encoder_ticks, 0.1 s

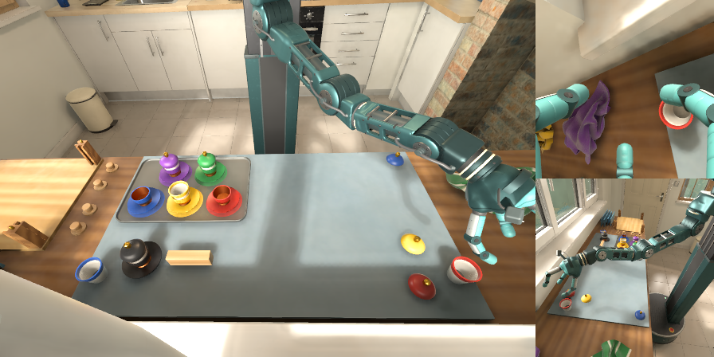R joints -32 66 38 18 -21 163, 748 439 201, 55 43 -72, -57 -44 -69, 80, tips 0 -49 153, 42 24 152, -42 24 153. Torso joints 580. Base. Camera 947 -1 628, -66 -3 -75, -1 100 -4
1689,2800,2479,2253,1810,3898,80,0,-49,153,42,24,152,-42,24,153,580,0,0,2048

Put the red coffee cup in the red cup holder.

1688,2801,2486,2246,1802,3904,80,0,-49,153,42,25,152,-42,25,153,556,0,0,2048
